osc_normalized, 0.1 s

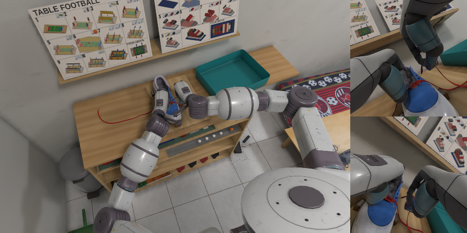R 848 -16 904, 42 -4 -91, 90 -5 42, 0, tips 24 49 134, 28 64 136, 9 56 78. L 878 46 872, 56 -33 -76, -76 17 -63, 0, tips 30 -55 99, 26 -60 154, 8 -55 93. Base. Camera 176 271 1826, 51 -20 -84, -37 -93 0

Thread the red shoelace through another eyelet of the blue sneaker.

[-0.009, 0.016, 0.001, 0.000, 0.000, 0.000, 1.00, 0.000, 0.000, 0.000, 0.000, 0.000, 0.000, 0.000, 0.000, 0.000, 0.000, 0.000, 0.000, 0.000, 0.000, 0.000, 1.00, 0.000, 0.000, 0.000, 0.000, 0.000, 0.000, 0.000, 0.000, 0.000, 0.000, 0.000, 0.000]
